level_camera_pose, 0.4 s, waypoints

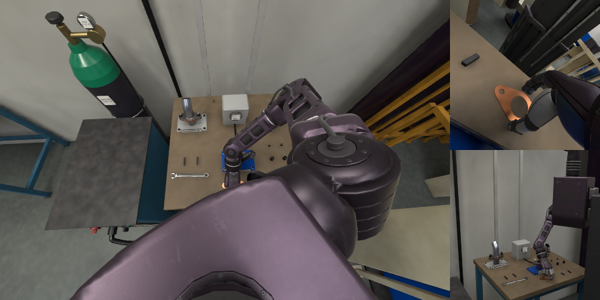R 43 724 153, 0 100 0, 1 0 -100, 60, tips 12 3 104, 20 75 105, 5 76 105, -9 33 55, -18 33 51. Base. Head -32 66. Camera 735, 0 91 41, 100 0 0
R511681288500600500501500400060t500500500i500500500m500500500r500500500l500500500 B500500500 E500500

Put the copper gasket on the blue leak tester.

R511681288501600500501500400039t500503500i500495500m500493501 E501500
